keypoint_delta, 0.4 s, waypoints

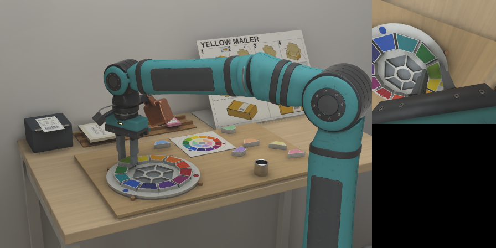R -156 620 1367, 0 100 0, -82 0 57, 31. Camera 667, 0 36 93, 100 0 0

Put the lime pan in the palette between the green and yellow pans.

R500510500475500517526500482
